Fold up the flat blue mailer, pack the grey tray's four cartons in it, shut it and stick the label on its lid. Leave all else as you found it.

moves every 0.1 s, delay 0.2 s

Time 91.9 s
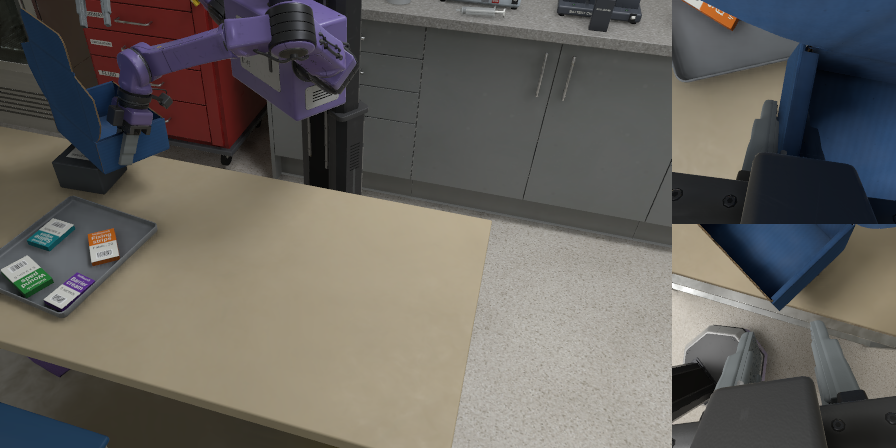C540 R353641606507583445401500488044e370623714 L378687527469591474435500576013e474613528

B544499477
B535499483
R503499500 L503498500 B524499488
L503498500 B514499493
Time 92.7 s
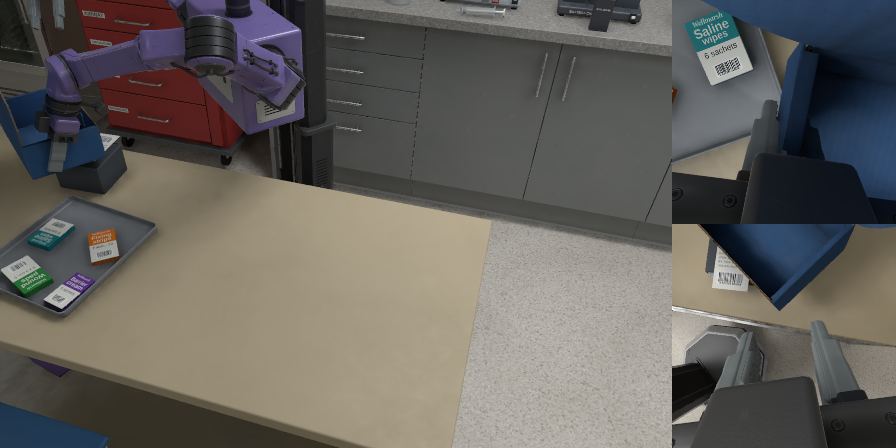C540 R333641603503583444400500495044e357623709 L351687522467591476440500580013e447613516

R500501497 L500501498 B500500538
B500500547
B500500555
L502499500 B500500562
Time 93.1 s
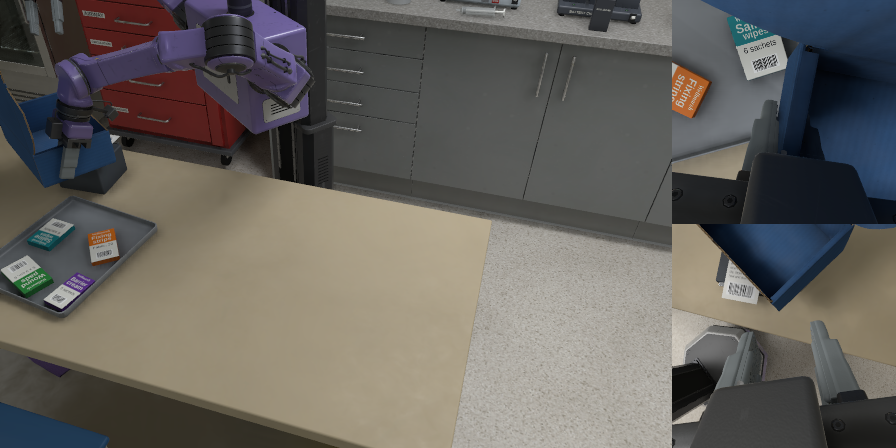C540 R336641591508583445401500486044e349623699 L362687513470591473433500574013e458613516

R501499500500499500500 B500500569
L501499500 B500500574
B500500579
B500500582
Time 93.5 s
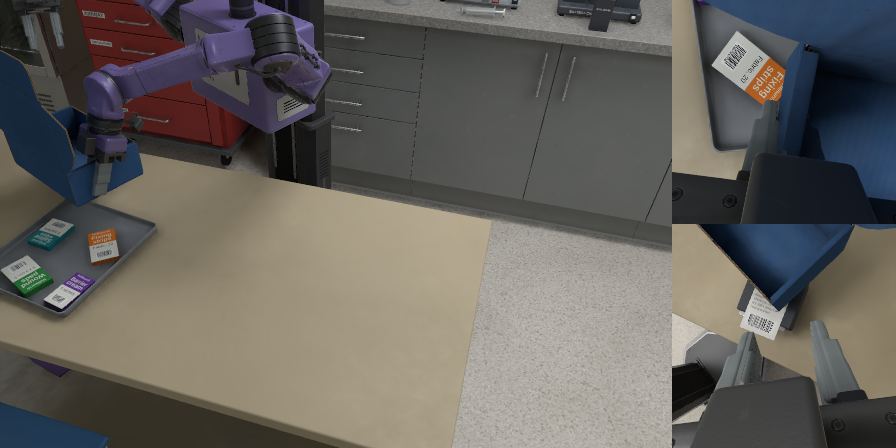C540 R347641565520583448407500464044e338623677 L390687495477591467418500558013e480613518

L501499500500499500500 B500500585
R501499500 B500500586
B500499586
B500499584
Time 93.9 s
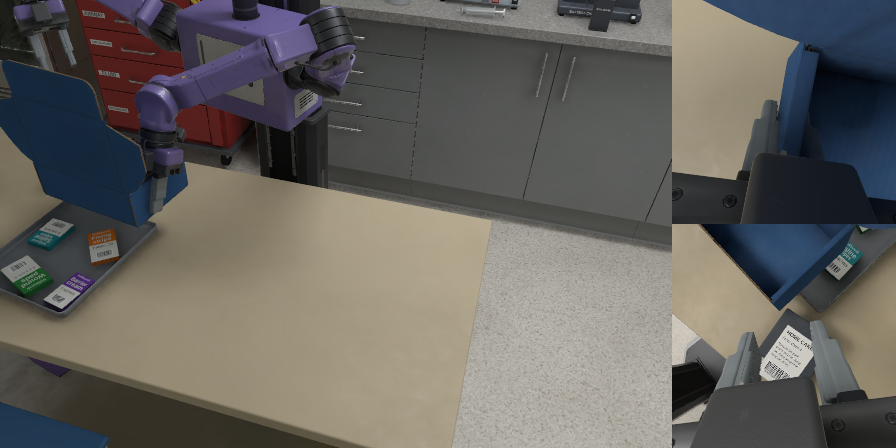C540 R363641544531583454417500445044e330623647 L420687484485591463408500539013e506613528

B500499581
B500499577
R500500501 B500499572
B500499565
